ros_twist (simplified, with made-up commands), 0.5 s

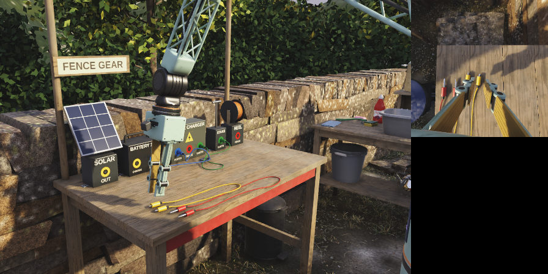R 818 258 65, 3 17 -99, 99 -15 0, 28. Base. Camera -51 940 514, 67 -70 -25, -72 -69 1

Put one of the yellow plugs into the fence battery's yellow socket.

twist: {linear: {x: -0.002, y: -0.002, z: -0.070}, angular: {x: 0.00, y: 0.00, z: 0.04}}
gripper: {position: 0.028}
cmd_vel: {linear: {x: 0.000, y: 0.000}, angular: {z: 0.000}}
